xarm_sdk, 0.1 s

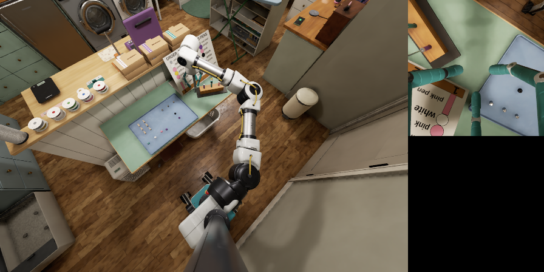R 657 -423 183, 0 -1 -100, -2 100 -1, 46, tips 0 -29 199, 25 15 200, -25 15 199. Base. Camera 129 -47 951, 27 -23 -93, -66 -75 0
arm.set_servo_cartesian([656.9, -422.9, 182.9, -179.4, 0.2, -178.8])
arm.set_gripper_position(222)
arm.move_thumb(0.0, -29.4, 199.2)
arm.move_index(25.2, 14.9, 199.5)
arm.move_middle(-25.0, 14.7, 199.0)
base.move(0.0, 0.0, 0.0)

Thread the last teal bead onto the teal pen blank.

arm.set_servo_cartesian([652.1, -362.5, 165.3, -180.0, 0.0, -178.8])
arm.move_thumb(0.0, -30.2, 199.1)
arm.move_index(24.8, 14.9, 199.4)
arm.move_middle(-25.1, 14.7, 198.7)
base.move(0.0, -0.1, 0.0)
